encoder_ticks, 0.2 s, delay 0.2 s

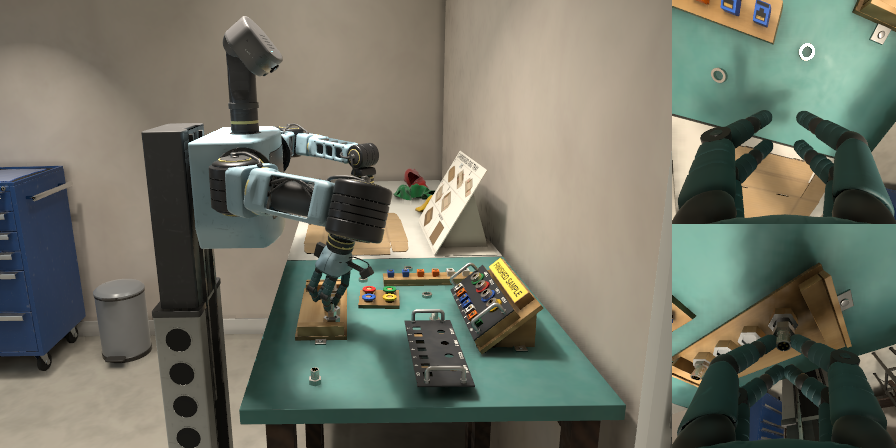R joints 89 42 -109 139 90 -67 -146, 218 -69 64, -27 15 -95, -51 -86 0, 11, tips 19 -14 131, 19 14 131, -19 7 129, -19 -7 129. L joints 121 92 -127 139 -96 87 -115, 317 308 111, 0 0 -100, -95 -30 0, 24, tips 19 20 131, 19 -20 131, -19 -20 131, -19 19 131. Torso joints 722. Base. Camera 283 -1267 561, -3 97 -26, 100 2 -3
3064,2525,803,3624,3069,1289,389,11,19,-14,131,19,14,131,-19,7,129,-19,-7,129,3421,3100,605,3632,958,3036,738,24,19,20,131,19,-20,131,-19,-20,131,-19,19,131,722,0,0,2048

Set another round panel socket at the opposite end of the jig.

3057,2524,795,3618,3058,1293,384,0,19,-9,129,19,5,128,-19,6,128,-19,-6,128,3421,3100,605,3631,958,3036,738,25,19,20,131,19,-20,131,-19,-20,131,-19,19,130,722,0,0,2048
